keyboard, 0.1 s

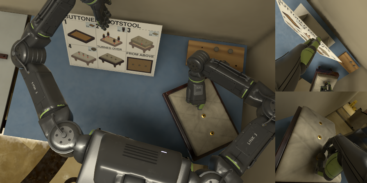R 247 1074 165, 1 100 -1, 11 -1 -99, 10, tips 17 30 106, 18 65 108, 6 45 63, -10 43 56, -22 42 51. L -48 845 439, 88 46 -15, 44 -89 -13, 30, tips 55 -104 75, 27 -144 97, 4 -154 102, -18 -145 98, -40 -123 85. Base. Camera 1236, 0 98 18, 100 0 0

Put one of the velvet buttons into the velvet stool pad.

R> f1 x10
